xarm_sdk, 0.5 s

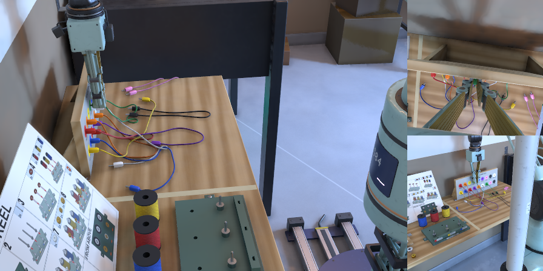R 847 -257 135, 1 0 -100, 2 -100 0, 11. Base. Camera 649 901 766, -6 -83 -56, -100 9 -2
arm.set_servo_cartesian([847.1, -256.7, 134.9, 179.9, -0.3, 1.3])
arm.set_gripper_position(53)
base.move(0.0, 0.0, 0.0)

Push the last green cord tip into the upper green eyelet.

arm.set_servo_cartesian([853.6, -256.7, 135.0, 179.9, -0.2, 1.3])
arm.set_gripper_position(1)
base.move(0.0, 0.1, 0.0)
